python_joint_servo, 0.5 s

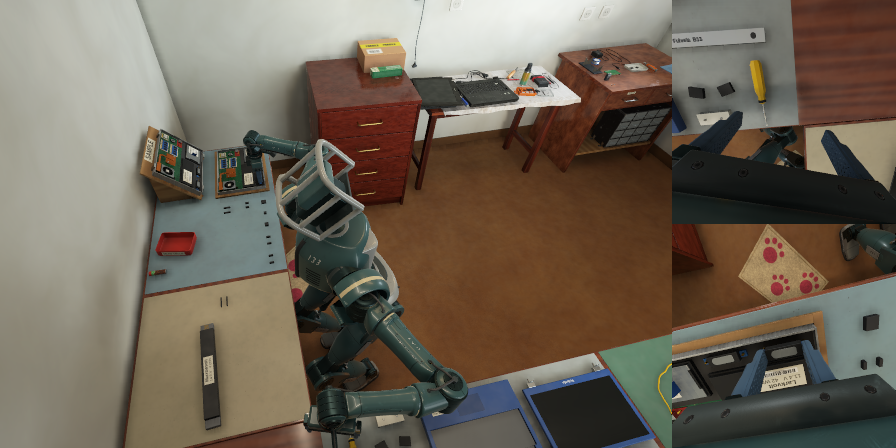R joints 100 133 -92 92 -97 95 154, 69 -681 46, 0 0 -100, 26 96 0, 49. L joints 97 105 -78 122 -81 107 -105, 265 459 142, -1 0 -100, 83 -56 -1, 110. Torso joints 248. Base. Camera 371 685 1228, -30 -59 -75, -89 46 0
right.servo_j([1.743, 2.318, -1.609, 1.609, -1.689, 1.665, 2.695])
right.gripper.move(0.049)
left.servo_j([1.691, 1.829, -1.358, 2.138, -1.409, 1.872, -1.836])
left.gripper.move(0.110)
torso.move(0.248)
base.move(0.000, 0.000, 0.000)

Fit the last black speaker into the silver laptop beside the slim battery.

right.servo_j([1.751, 2.319, -1.655, 1.602, -1.695, 1.625, 2.686])
right.gripper.move(0.046)
left.servo_j([1.691, 1.828, -1.358, 2.138, -1.409, 1.873, -1.835])
